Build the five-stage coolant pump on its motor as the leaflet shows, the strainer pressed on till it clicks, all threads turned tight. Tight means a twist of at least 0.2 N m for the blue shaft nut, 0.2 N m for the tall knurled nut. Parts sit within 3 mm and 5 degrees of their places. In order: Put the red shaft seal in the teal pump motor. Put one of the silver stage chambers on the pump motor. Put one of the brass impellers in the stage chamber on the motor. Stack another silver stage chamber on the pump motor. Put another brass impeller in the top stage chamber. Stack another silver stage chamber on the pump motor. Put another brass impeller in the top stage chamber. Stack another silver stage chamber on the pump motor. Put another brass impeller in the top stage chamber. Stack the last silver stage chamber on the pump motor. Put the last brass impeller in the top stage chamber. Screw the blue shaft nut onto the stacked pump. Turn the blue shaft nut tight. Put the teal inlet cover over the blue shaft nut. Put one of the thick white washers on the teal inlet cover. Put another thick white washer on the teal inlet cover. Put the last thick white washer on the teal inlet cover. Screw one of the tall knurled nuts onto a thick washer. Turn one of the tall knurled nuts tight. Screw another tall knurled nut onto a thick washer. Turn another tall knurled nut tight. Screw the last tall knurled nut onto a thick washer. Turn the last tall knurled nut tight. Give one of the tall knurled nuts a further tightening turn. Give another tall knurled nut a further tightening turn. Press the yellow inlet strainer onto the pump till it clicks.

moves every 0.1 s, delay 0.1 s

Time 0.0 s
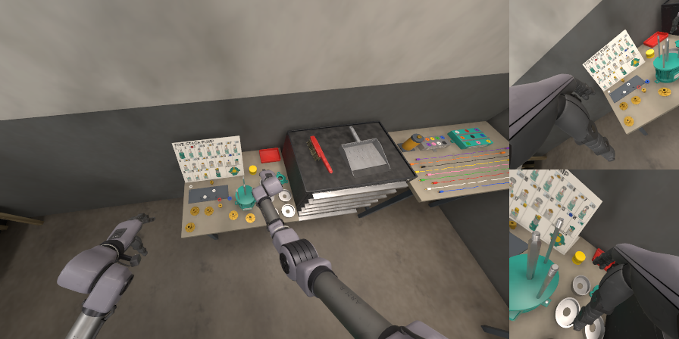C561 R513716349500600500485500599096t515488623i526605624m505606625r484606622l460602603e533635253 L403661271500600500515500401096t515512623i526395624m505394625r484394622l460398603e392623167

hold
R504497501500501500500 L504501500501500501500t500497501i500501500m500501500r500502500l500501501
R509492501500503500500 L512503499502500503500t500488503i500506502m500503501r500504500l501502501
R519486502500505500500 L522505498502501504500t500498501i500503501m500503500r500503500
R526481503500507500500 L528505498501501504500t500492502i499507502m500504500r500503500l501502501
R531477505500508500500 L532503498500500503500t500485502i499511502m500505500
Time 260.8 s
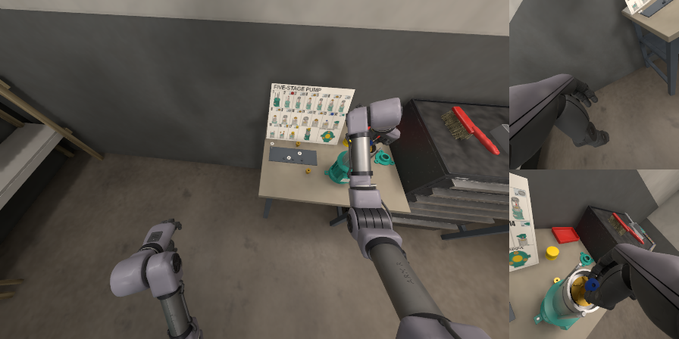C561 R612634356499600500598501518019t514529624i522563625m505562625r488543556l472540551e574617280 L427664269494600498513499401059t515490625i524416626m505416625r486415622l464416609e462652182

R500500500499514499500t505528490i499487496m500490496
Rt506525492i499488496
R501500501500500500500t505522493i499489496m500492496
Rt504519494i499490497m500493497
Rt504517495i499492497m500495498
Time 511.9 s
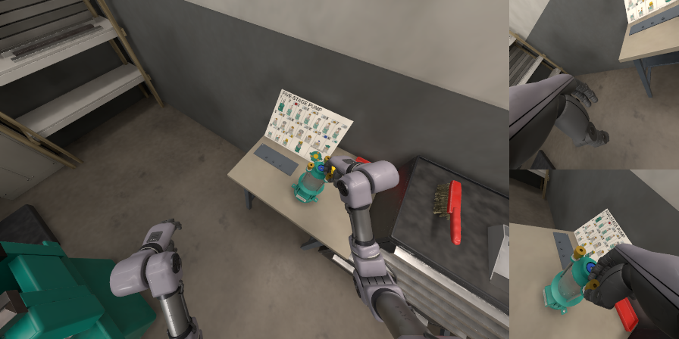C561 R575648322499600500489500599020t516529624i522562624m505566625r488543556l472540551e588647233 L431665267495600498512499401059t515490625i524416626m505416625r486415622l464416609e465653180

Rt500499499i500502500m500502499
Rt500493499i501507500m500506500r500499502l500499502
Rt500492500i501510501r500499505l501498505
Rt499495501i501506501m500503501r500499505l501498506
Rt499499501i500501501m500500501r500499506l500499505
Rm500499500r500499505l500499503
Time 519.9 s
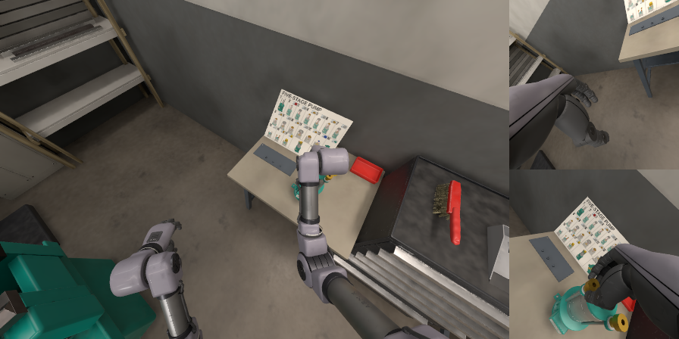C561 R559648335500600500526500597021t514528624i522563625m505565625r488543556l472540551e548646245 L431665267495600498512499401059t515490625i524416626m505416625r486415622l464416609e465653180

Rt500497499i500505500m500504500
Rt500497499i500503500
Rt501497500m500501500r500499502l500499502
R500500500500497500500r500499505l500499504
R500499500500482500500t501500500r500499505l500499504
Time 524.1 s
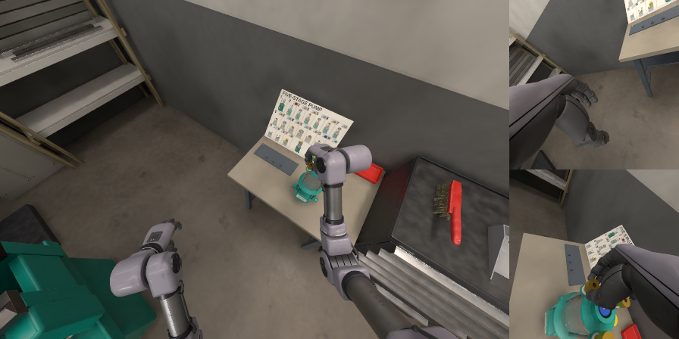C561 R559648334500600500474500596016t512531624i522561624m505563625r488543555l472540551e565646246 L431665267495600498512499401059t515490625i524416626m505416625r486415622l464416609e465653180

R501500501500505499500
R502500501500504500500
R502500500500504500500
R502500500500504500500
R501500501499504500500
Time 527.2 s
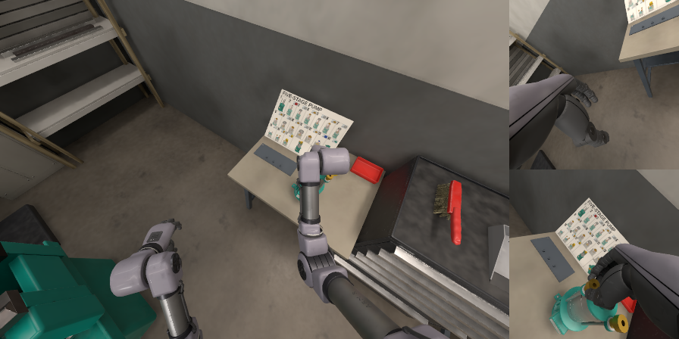C561 R559648335500600500525500597015t515531624i522560624m505563625r488543555l472540551e548645245 L431665267495600498512499401059t515490625i524416626m505416625r486415622l464416609e465653180

R502499500500505500500
R502500500499505500500
R502499500499504499500
R502499500500504499500
R502500500500505500500
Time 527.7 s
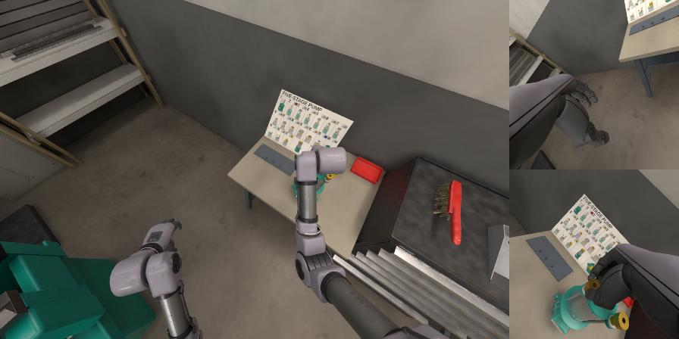C561 R559648335500600500531500595015t514531624i522560624m505563625r488543555l472540551e546645245 L431665267495600498512499401059t515490625i524416626m505416625r486415622l464416609e465653180

R502500500500507500500m500477488
R502499500500508500500
R502499500500506500500
hold
hold
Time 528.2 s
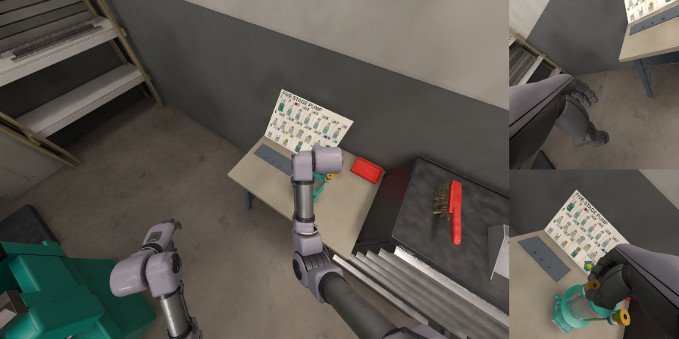C561 R559648335499600500539500592015t514531624i522560624m505563625r488543555l472540551e545645246 L431665267495600498512499401059t515490625i524416626m505416625r486415622l464416609e465653180

R501500500500500500500
hold
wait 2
R500500500500500500500
hold
Rt511537482i499487495
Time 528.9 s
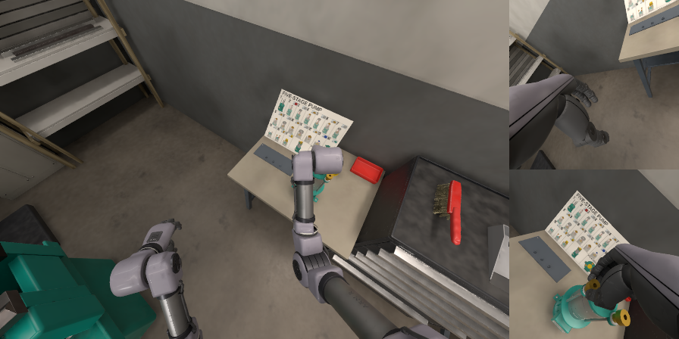C561 R558648335499600501537500593015t514531624i522560624m505563625r488543555l472540551e545645245 L431665267495600498512499401059t515490625i524416626m505416625r486415622l464416609e465653180

hold
Rt511536484m500478489
Rt505518494i499494498m500489495
Rt499500500i500501500m500499500
Rt499500500m500501500
Rt500500499i500501500
Rt501500500i500501500m500501500
Rt501500500i500501500
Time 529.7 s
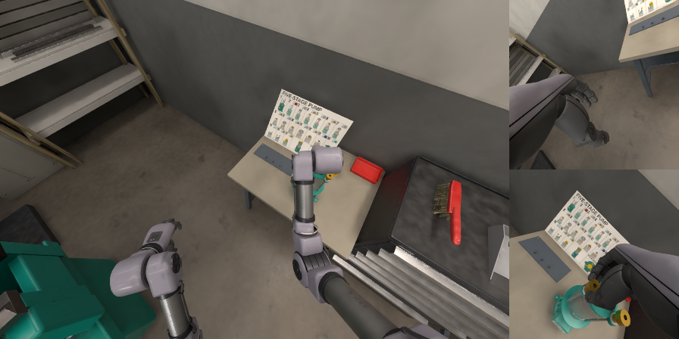C561 R558648335499600500538500593021t513528624i522562625m505566626r488543555l472540551e544645246 L431665267495600498512499401059t515490625i524416626m505416625r486415622l464416609e465653180

Rt501495500i501505500m500505500r500499501l500500501
Rt501493499i501509500m500507499r500498505l500499504
Rt501495500m500504499r500497506l500499504
Rt501499501i500503501r500498507l500499505
Rm500499501r500499505l500499504
Rr500500504l500499504
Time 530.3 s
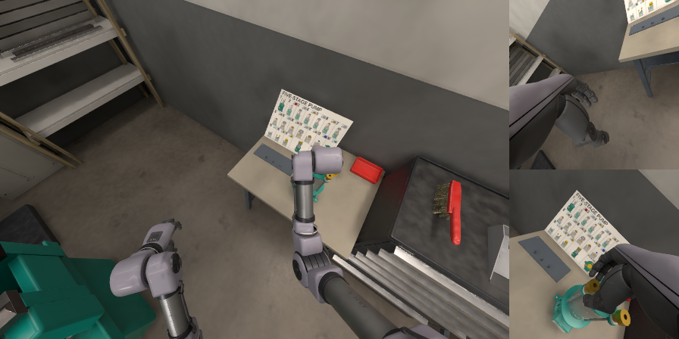C561 R558648335499600500538500593034t515522624i523571625m505571625r489540562l473539555e544645246 L431665267495600498512499401059t515490625i524416626m505416625r486415622l464416609e465653180

Rm500499500l500499502
hold
hold
R501495500500502500500
R502488500499502499500
R502485500
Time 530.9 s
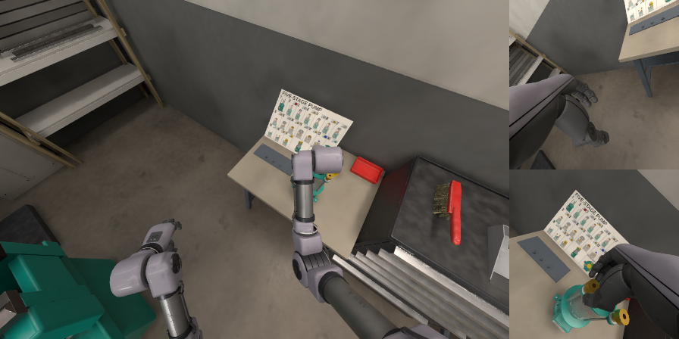C561 R559646335500600500540500592032t515523625i523570626m505570625r489540566l473538559e544644247 L431665267495600498512499401059t515490625i524416626m505416625r486415622l464416609e465653180

R501486500
R502490500500497500500t500499500i500501500m500501500
R502494501500494500500
R504496502500490500500
R505498502500487500500
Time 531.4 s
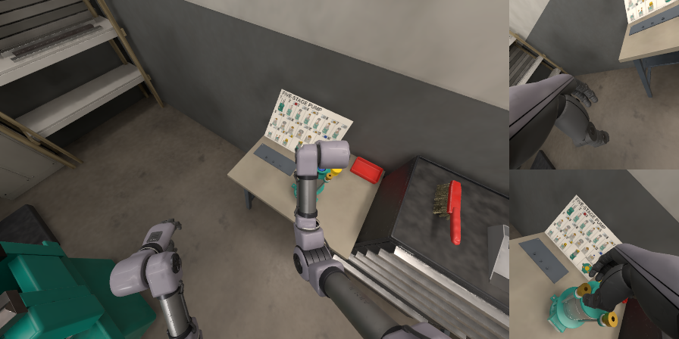C561 R560641335500600500534500594033t515523625i523571626m505571625r489540566l473538559e545643250 L431665267495600498512499401059t515490625i524416626m505416625r486415622l464416609e465653180

R507498502500484500500
R507499502500482500500
R507499503500481501500
R508500503500481501500
R508500503500481500500
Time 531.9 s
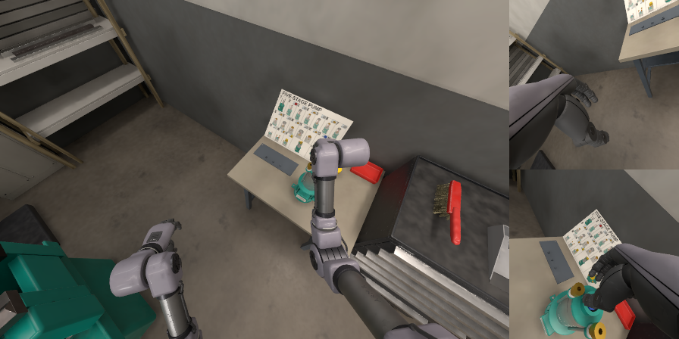C561 R563640336500600500503500600033t515522625i523571626m505571625r489540566l473538559e558644251 L431665267495600498512499401059t515490625i524416626m505416625r486415622l464416609e465653180

R508500503500481500500
R508500503500480501500
R508500503500480501500
R508500503500481500500
R507500503500481500500
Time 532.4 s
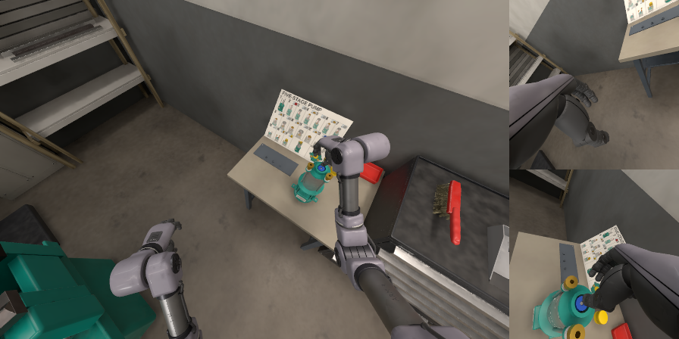C561 R568641338501600499465501594034t515522625i523571626m505571625r489540566l473538559e579641253 L431665267495600498512499401059t515490625i524416626m505416625r486415622l464416609e465653180

R507500503500481501500
R508500503500481501500
R508500503501481501500
R508501503501481500500
R508500503500481500500
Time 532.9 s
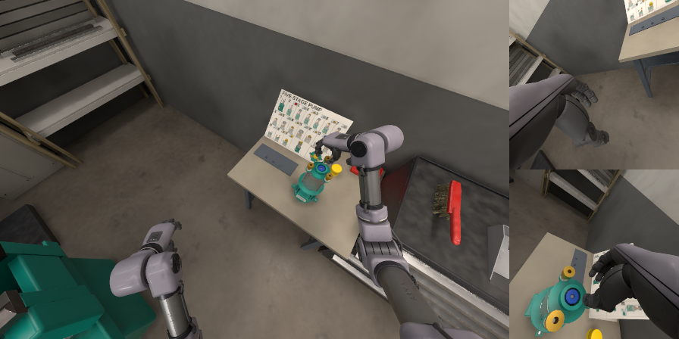C561 R572641340501600500434500575034t515522625i523571626m505571625r489540566l473538559e593635255 L431665267495600498512499401059t515490625i524416626m505416625r486415622l464416609e465653180

R507500504500481500500
R507500504500481500500
R507500503500481501500
R507500502500482501500
R507500502500483500500
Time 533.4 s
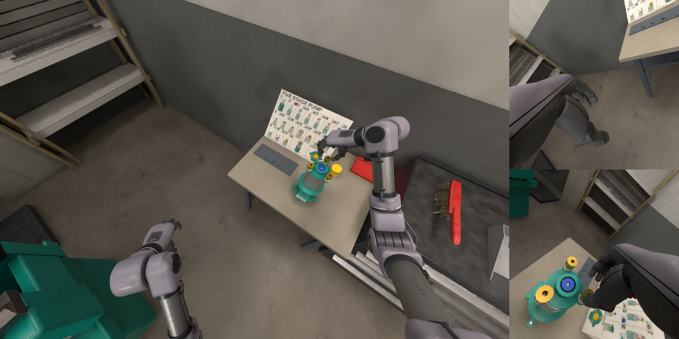C561 R576641341500600500412500548034t515522625i523571626m505571625r489540566l473538559e597628260 L431665267495600498512499401059t515490625i524416626m505416625r486415622l464416609e465653180

R506500503500486500500
R505500502500489500500
R504500501500491500500
R502500501500494500500
R501500501500497500500
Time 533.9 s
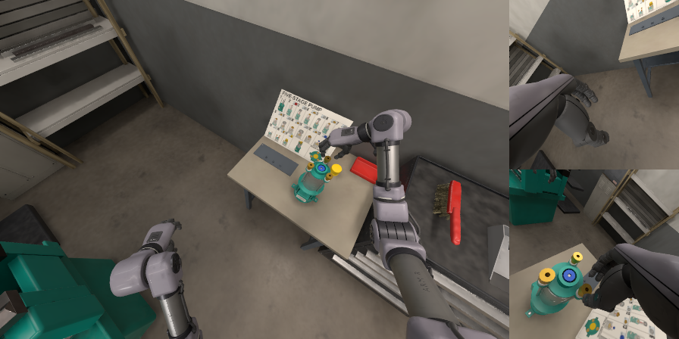C561 R578641342500600500405500530034t515522625i523571626m505571625r489540566l473538559e597624264 L431665267495600498512499401059t515490625i524416626m505416625r486415622l464416609e465653180

hold
hold
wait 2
R500505500499500499500
R501510500
R500513500
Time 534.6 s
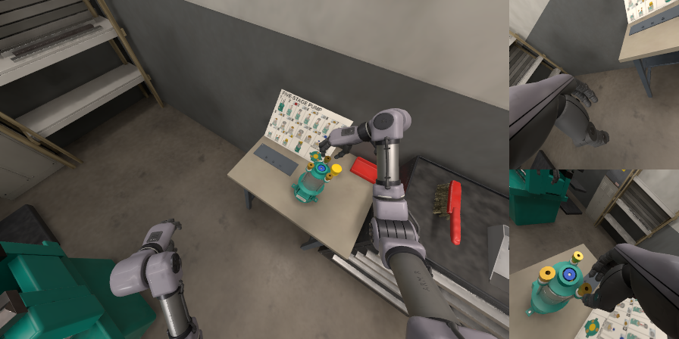C561 R578642342501600500404501529034t515522625i523571626m505571625r489540566l473538559e596625265 L431665267495600498512499401059t515490625i524416626m505416625r486415622l464416609e465653180

R500513499t500503500i500497500m500499500
R500511500t500506500i499494500m500495500
R500508500t500506500m500492500
R500504500t500506500i499494500m500495500
R500502500t500505500i500495500m500495500
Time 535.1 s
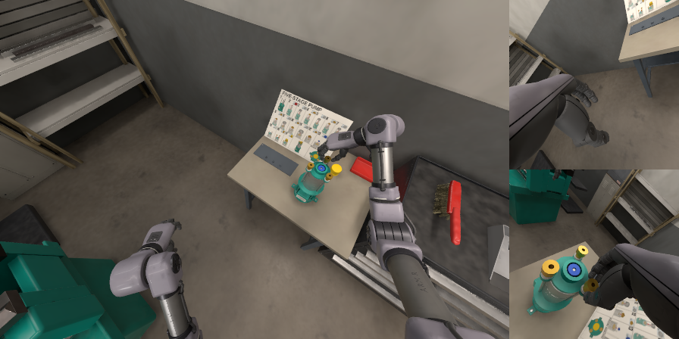C561 R578647342501600499404501529024t515527625i522566626m505566625r489540566l473538559e596626264 L431665267495600498512499401059t515490625i524416626m505416625r486415622l464416609e465653180

Rt501508498i500496499m500497499
Rt502522492i499489496m500490496r500500498l500500498
Rt504533484i499483493m500485492r500500497
Rt503529487i499485494m500486493r500500497l500500497
Rt503530487i499484494m500484493r500500497
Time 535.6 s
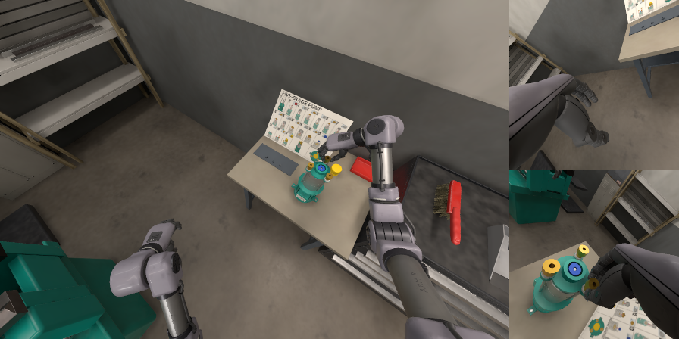C561 R578648342501600499404501529016t515532624i522562625m505563625r489540563l473538557e595626263 L431665267495600498512499401059t515490625i524416626m505416625r486415622l464416609e465653180

Rt504534485i499482494m500483493r500500497l500500498
Rt505536483i498481493m500482492r500500497l500500498
Rt505537482m500481491r500501497l500500498
R500500501500502500500t504535484m500482492r500501497l500501498
R500500501500515500500t504533485i499483493m500483492l500501498
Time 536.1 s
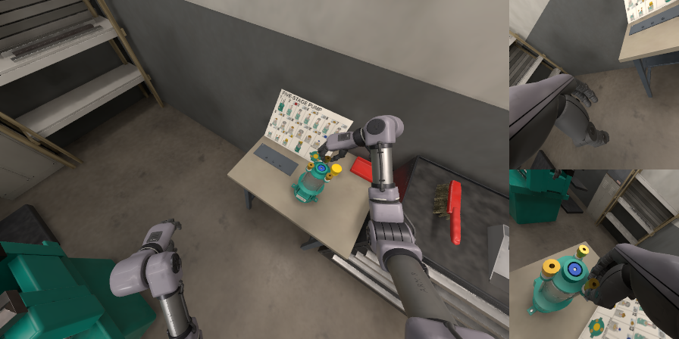C561 R578648342500600499404501530016t515531624i522562625m505563625r488541558l473538553e596626263 L431665267495600498512499401059t515490625i524416626m505416625r486415622l464416609e465653180

R500500501500530500500t504532486i499484494m500484493r500501498l500501498
R500500501500537500500t503530487i499485494m500486493
R500500501500539500500t503529488i499486495m500486494r500501499l500501499
R500500501500539500500t503528489m500487494r500501499
R500500501501539500500l500501499
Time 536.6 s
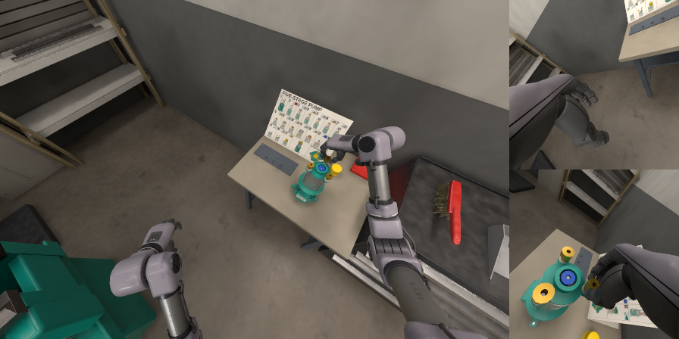C561 R578648342500600499435501576016t515531624i522562625m505563625r488542556l472539551e597633255 L431665267495600498512499401059t515490625i524416626m505416625r486415622l464416609e465653180

R501500501500538499500t503527489i499487495
R501500501500539499500
R501500501500538499500
R501500501500539499500t504530488i499486495m500486494
R501500501500539499500t504531487i499485495m500485494
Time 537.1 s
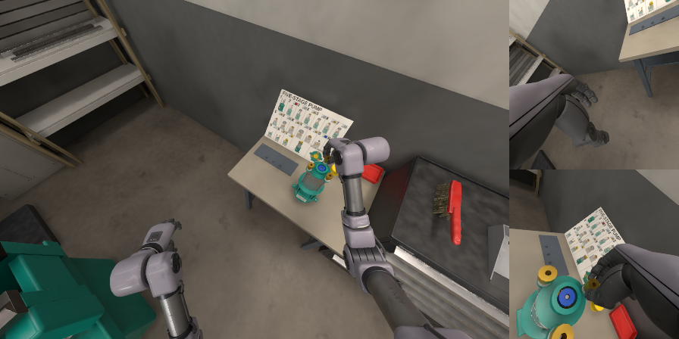C561 R578648343499600499507501600016t514531624i522562625m505563625r488543556l472540551e578643250 L431665267494600498512499401059t515490625i524416626m505416625r486415622l464416609e465653180

R501500501500538499500
R502500501499538499500
R502500501499538499500t506530488i499486495m500485493
R502500500500538499500t507529488i499487495
R503500500500538499500t508527490i499488496m500486494
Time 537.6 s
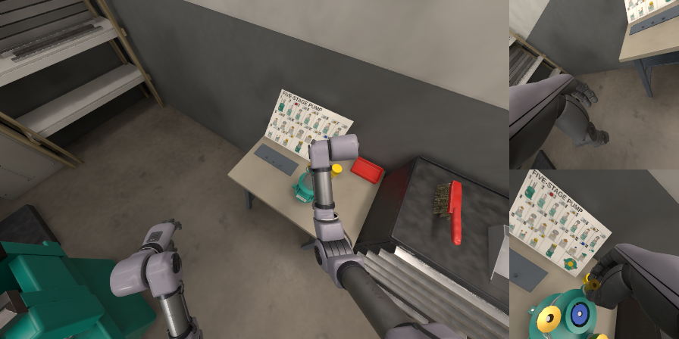C561 R578648343499600500569501573016t511531624i522561625m505563625r488543556l472540551e559641255 L431665267494600498512499401059t515490625i524416626m505416625r486415622l464416609e465653180

R503500500499539499500t508526490i499489496
R501500500500498500500t507520494i499492497m500490496
Rt503507498i500497499m500497499
Rt501500500i500501500m500500499
Rm500501500
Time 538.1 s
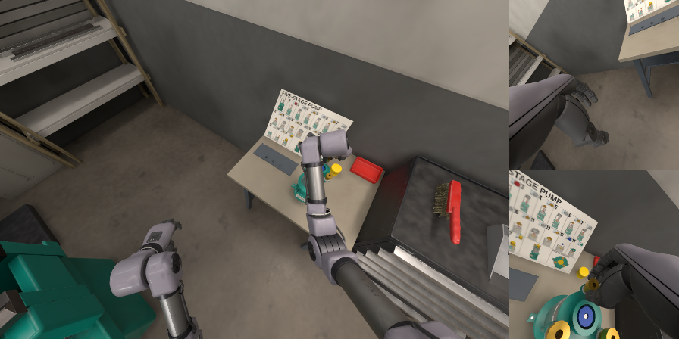C561 R578648343499600500578501563019t512529624i522562625m505564625r488543556l472540551e556640257 L431665267495600498512499401059t515490625i524416626m505416625r486415622l464416609e465653180

R501500500500500500500t499500500i500501500m500501500
R501500499t500500499m500501500
Rt500498499i500503500m500503500
Rt501495500i501506500m500505500r500499503l500499502
R500500500500497500500t502496500i501507500m500504500r500499505l500499504
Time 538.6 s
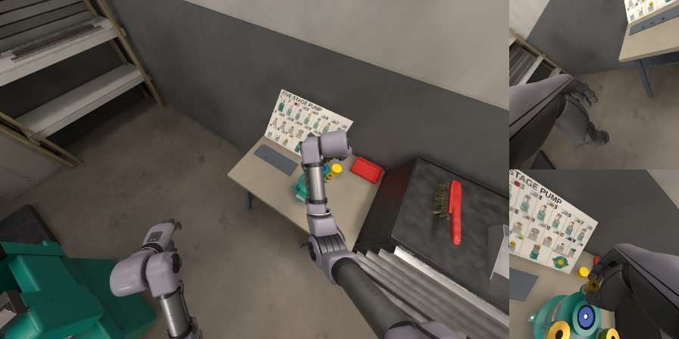C561 R578648343499600500578501563026t512526624i522566625m505568625r488543556l472540551e557640257 L431665267495600498512499401059t515490625i524416626m505416625r486415622l464416609e465653180

R500500500500483499500t503498500i500503500m500501500r500499505l500499505
R501500499500467499500t502500500m500499500r500499505l500499505
R501500498500459499500r500499505l500499504
R500500499500460500500t501501501r500499504l500499503
R499500500500474500500
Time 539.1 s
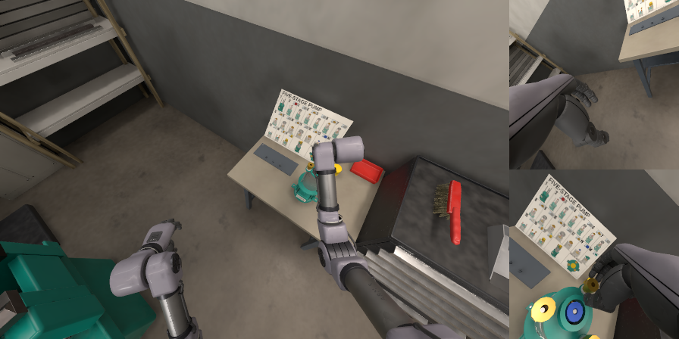C561 R578648343500600500535500594029t515524624i522569625m505569625r489541565l473538558e568643252 L431665267495600498512499401059t515490625i524416626m505416625r486415622l464416609e465653180

R500500500500489500500
R499500499l500500501
Rr500500501
hold
Rt500504500i500498500m500498500
Rt500506500i500496500m500495500
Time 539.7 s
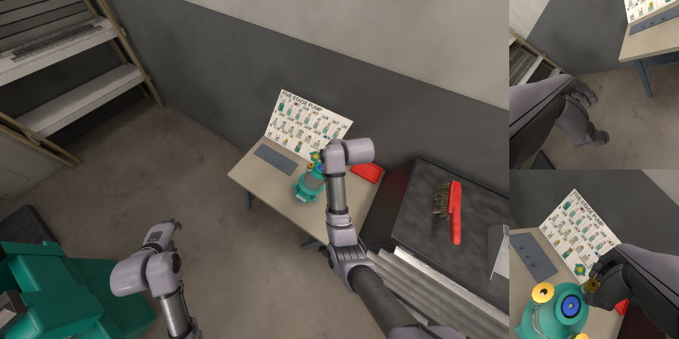C561 R578648343501600500526500597028t515525625i522569625m505569625r489540566l473538560e571643251 L431665267495600498512499401059t515490625i524416626m505416625r486415622l464416609e465653180

Rt500506500i500496500
Rt500505500i500496500m500495500
Rt500500499i500500501m500495500
Rt500506498i500498499m500498499
Rt502522493i499490497m500492496r500500498l500500498
Rt503532488i499485495m500488494r500500497
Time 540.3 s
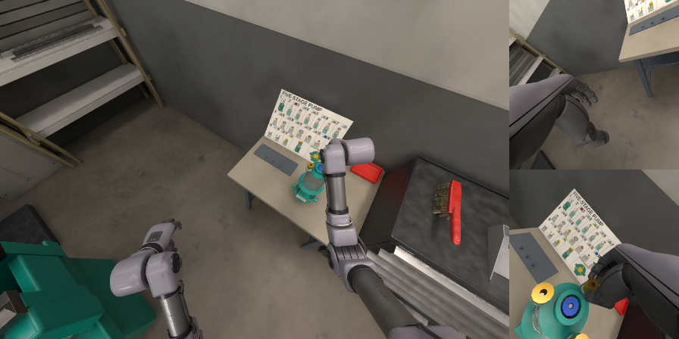C561 R578648343500600500526500597020t515529625i522565626m505563626r489540566l473538560e571643251 L431665267495600498512499401059t515490625i524416626m505416625r486415622l464416609e465653180

R500500501500501500500t504530488r500500497l500500497
R500500501500505500500m500487494r500500497
R500500501500509500500t505533485i499484494m500486493r500500497l500500498
R500500501500511500500t506536482i499482493m500484492r500500497l500500498
R501500501501511500500t507539480i498481492m500482491r500500497l500500498
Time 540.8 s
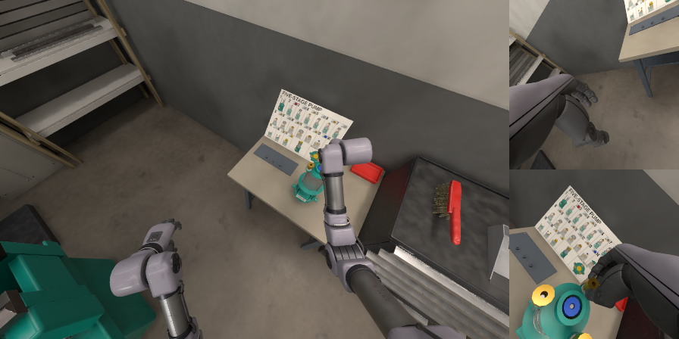C561 R578648342500600500534500594016t513532624i522564625m505562625r489540561l473538556e568643252 L431665267495600498512499401059t515490625i524416626m505416625r486415622l464416609e465653180

R501500501501511500500i498481493r500501497l500500498
R501499501500511500500r500501497l500501498
R501499501500511500500t510539480l500501498
R501500501500511500500
R502500501500512500500t512539480r500501499l500501498
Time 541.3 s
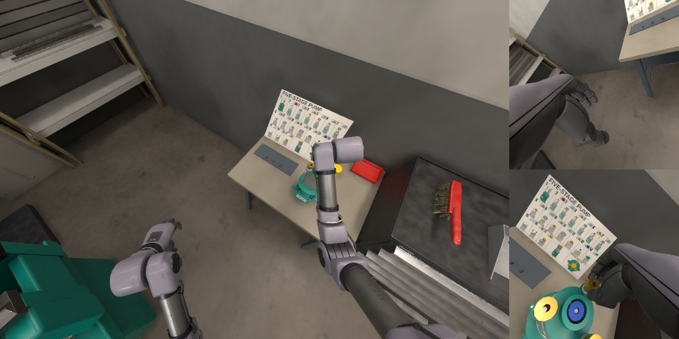C561 R578648343500600500551500586015t510532624i522562625m505563625r488541557l473539552e563643253 L431665267495600498512499401059t515490625i524416626m505416625r486415622l464416609e465653180

R502499501500511500500
R502499500500508499500t514539480i499484494r500501499l500501499
R502499500500505499500
R502499500500505500500t516540480
R502499500500505500500
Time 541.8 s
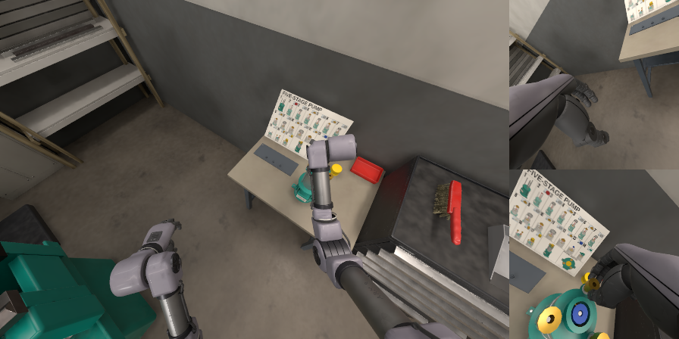C561 R578648343500600500561500579015t509532624i522562625m505563625r488543556l472540551e560642254 L431665267495600498512499401059t515490625i524416626m505416625r486415622l464416609e465653180

R502500500500505500500
R501500500500505499500
R501500500500505499500
R502500501500505500500t516540479i499483493
R502500500500505500500
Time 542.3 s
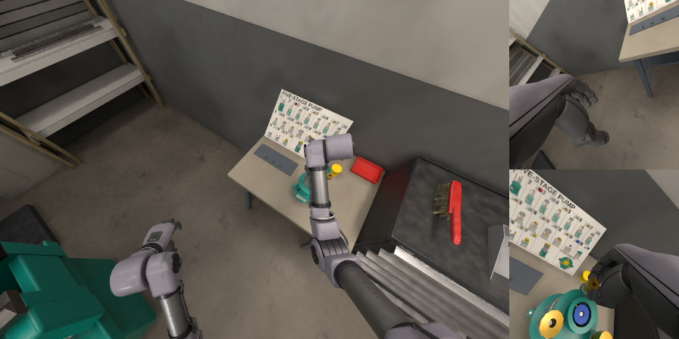C561 R578648343500600500567500574015t510532624i522562625m505562625r488543556l472540551e559641255 L431665267495600498512499401059t515490625i524416626m505416625r486415622l464416609e465653180

R501499500500505500500
R501500501500504500500
R501500501500504500500
R501499501500505500500
R500500500500499500500
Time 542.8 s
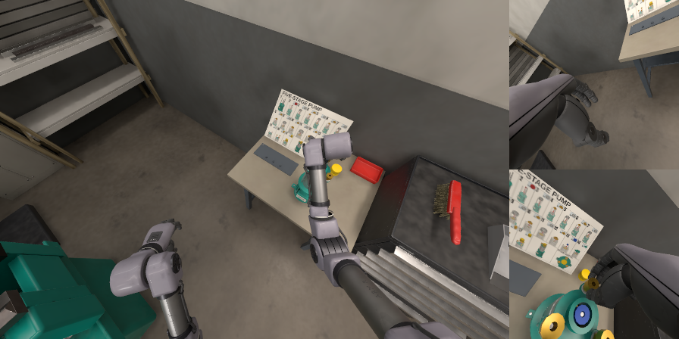C561 R578648343500600500571500571016t512532624i522563625m505562625r488543556l472540551e558641255 L431665267495600498512499401059t515490625i524416626m505416625r486415622l464416609e465653180

hold
Rt516540479i498482493
hold
hold
R500500501t508522492i499490497m500491496
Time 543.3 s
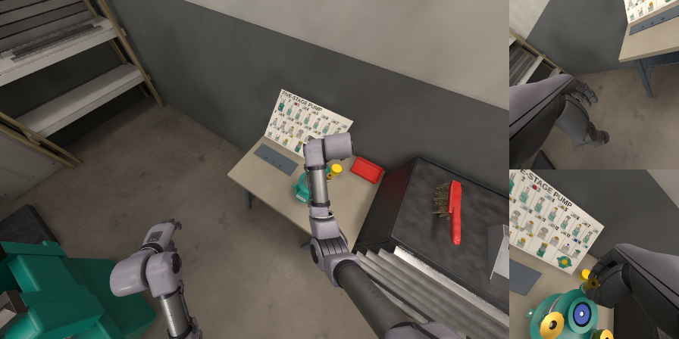C561 R578648342500600499569500572016t514532624i522563625m505562625r488543556l472540551e558641255 L431665267495600498512499401059t515490625i524416626m505416625r486415622l464416609e465653180

Rt499500500i500499500m500500501
Ri500501500m500501500
Rt501500500
Rt501500500i500501500m500501500
Ri500501500m500501500
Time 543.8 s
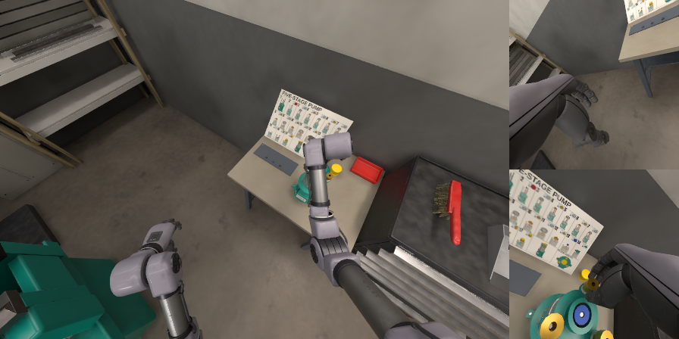C561 R578648343500600500570500572021t512529625i522565625m505564625r488543556l472540551e558641255 L431665267495600498512499401059t515490625i524416626m505416625r486415622l464416609e465653180

Rt502496499i500505500m500505500r500500501
Rt503492499i501508500m500507500r500498505l500499504
Rt503492499i501506500r500497506
Rt502495500i500502500m500502500r500498506l500499505
Rt501500500i500499500r500500505l500499504
Rt500502501i500498500r500500504l500499504
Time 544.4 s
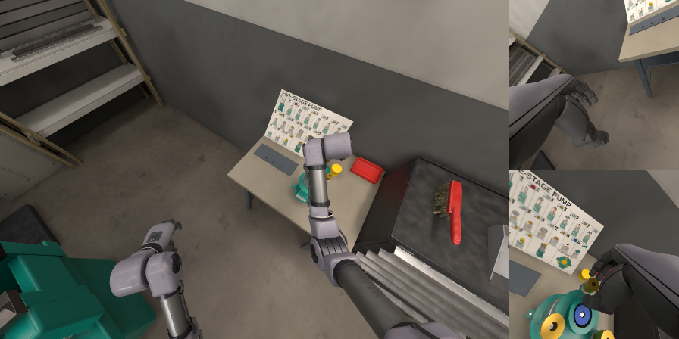C561 R578648343500600500570500571035t515521624i523572625m505571625r489540563l473538557e558641255 L431665267495600498512499401059t515490625i524416626m505416625r486415622l464416609e465653180

hold
hold
Rt500502500
Rt500504500i500498500m500497500
R501500501t500506500i500496500m500495500
R501500501501498500500i500496500
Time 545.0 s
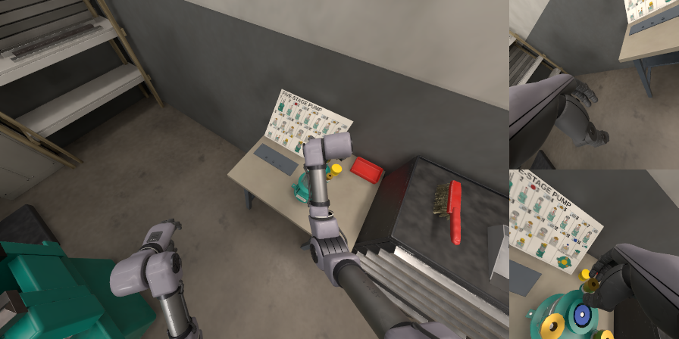C561 R578648343500600500570501571030t515524625i522569625m505569625r489540566l473538559e558641255 L431665267495600498512499401059t515490625i524416626m505416625r486415622l464416609e465653180

R501500501501494500500t500505500i500496500m500495500
R500500500500492500500t500500499i500496500m500495500
R500500500500491500500i500496500m500495500
R501500500500491499500i500496500m500498500
R501500500500491500500i500496500m500501500
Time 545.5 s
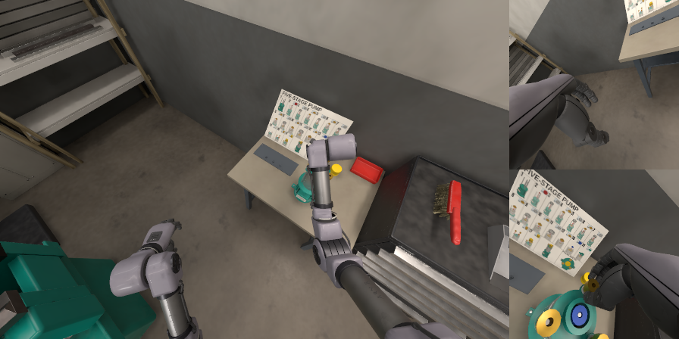C561 R578648343500600500560500580021t515526624i522563625m505562625r489540566l473538559e561642254 L431665267495600498512499401059t515490625i524416626m505416625r486415622l464416609e465653180

R500500500500491500500t500507499i500497499m500497499
R500500499500491500500t502522493i499490496m500489495r500500498l500500498
R500500499500491500500t504535486i499483493m500483492r500500497
R500500500500491500500t504537483i498481492m500482491r500500497l500500497
R499500500500490500500t503530488i499483493m500486493r500500497
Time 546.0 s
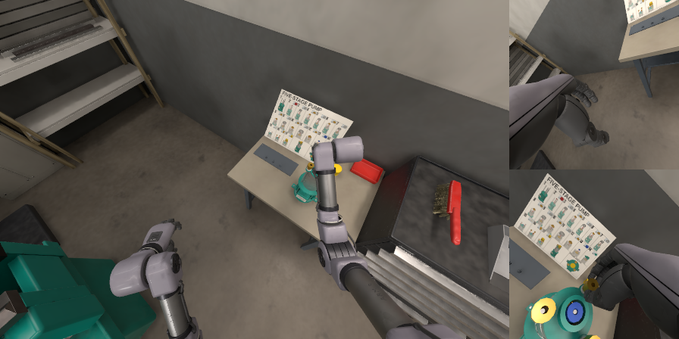C561 R578648343500600500546500589016t516530623i522562625m505559624r489540563l473538557e565643252 L431665267495600498512499401059t515490625i524416626m505416625r486415622l464416609e465653180

R499500500500490500500i499483494m500487494r500500497l500500498
R499500500500491501500t502533486i498481493m500485493r500500497l500500498
R499500500500491501500t502536483i498479491m500483491r500501497l500500498
R499500500500492500500i498478491r500501497l500501498
Rl500501498
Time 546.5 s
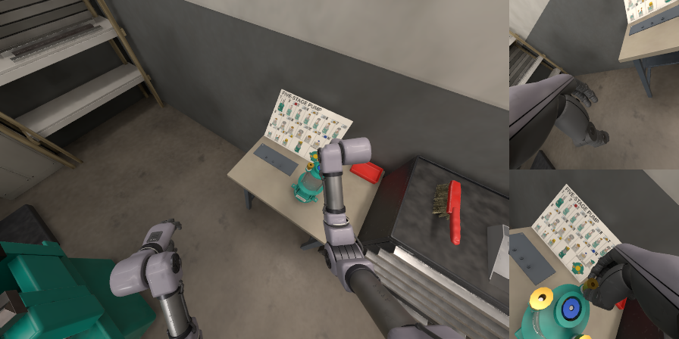C561 R578648343500600500531500595015t518530623i522563625m505559624r488541558l473538553e569643251 L431665267495600498512499401059t515490625i524416626m505416625r486415622l464416609e465653180

Rt500535484m500484492r500501498l500501498
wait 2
Rr500501499l500501499
R499500501500501501500
R499500501500507501500
R499500501500515500500
